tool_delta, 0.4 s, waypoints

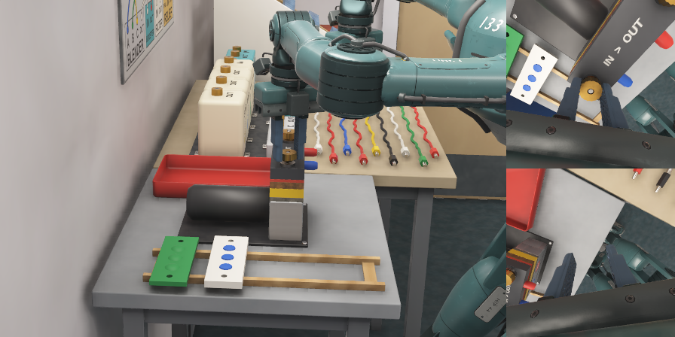R 198 422 1588, 0 100 0, 82 0 57, 42. L 66 462 1336, 0 100 0, 94 0 34, 27. Base. Camera 626, 1 35 94, 100 -1 0

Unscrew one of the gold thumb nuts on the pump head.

R500500500 L500499500499500397473 B500500500
